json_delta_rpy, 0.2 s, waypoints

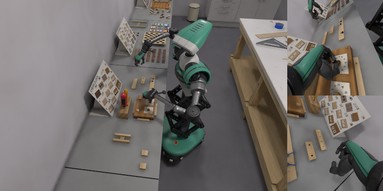R 390 -300 995, 1 -1 -100, 90 43 0, 16, tips 17 25 107, 17 69 108, 6 43 74, -10 41 66, -22 39 60. L 382 117 920, 3 -7 -100, -8 99 -7, 2, tips 18 -34 106, 19 -58 108, 6 -44 69, -10 -41 61, -21 -40 55. Base. Camera 661 1355 2155, -14 -72 -68, -98 18 1

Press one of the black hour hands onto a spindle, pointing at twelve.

{"right": {"position": {"x": 0.2, "y": -0.2, "z": -0.1}, "thumb": {"thumb_x": 0.0, "thumb_y": 0.1, "thumb_z": 0.0}, "index": {"index_x": 0.0, "index_y": 0.1, "index_z": 0.1}, "middle": {"middle_x": 0.0, "middle_y": 0.8, "middle_z": -0.7}, "ring": {"ring_x": 0.0, "ring_y": -0.3, "ring_z": -0.6}, "little": {"little_x": 0.2, "little_y": 0.0, "little_z": 0.1}}, "left": {"position": {"x": 0.5, "y": -0.6, "z": -6.4}, "rotation": {"roll": 0.0, "pitch": 0.0, "yaw": 0.4}, "grip": 0.00, "thumb": {"thumb_x": 0.2, "thumb_y": -1.2, "thumb_z": -0.6}, "index": {"index_x": 0.6, "index_y": 2.0, "index_z": -0.8}, "middle": {"middle_x": 0.0, "middle_y": 0.0, "middle_z": -0.1}, "ring": {"ring_x": -0.1, "ring_y": -0.3, "ring_z": 0.8}, "little": {"little_x": 0.5, "little_y": 0.1, "little_z": 0.8}}, "base": {"forward": 0.1, "left": 0.1, "turn_left": 0.0}}
